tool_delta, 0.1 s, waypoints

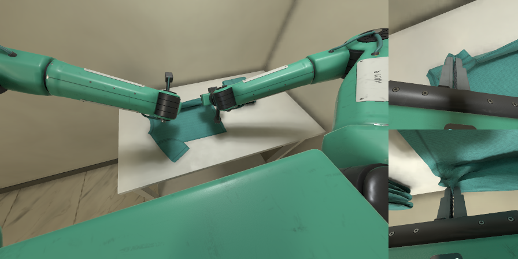R 66 474 523, -21 64 74, -96 1 -28, 3. L -127 429 436, -22 66 72, 93 37 -6, 4. Camera 530, 0 82 57, 100 0 0

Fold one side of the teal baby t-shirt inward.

R509499497500494500497 L477513495500498500499
